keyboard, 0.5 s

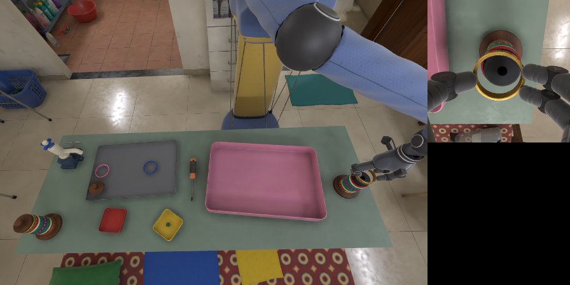R 567 748 252, 0 100 0, 100 0 -5, 52, tips 0 -38 163, 15 37 165, -15 37 166. Base. Camera 914, -3 88 48, 100 4 0

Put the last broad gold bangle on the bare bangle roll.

> d5 f3 s1 x15
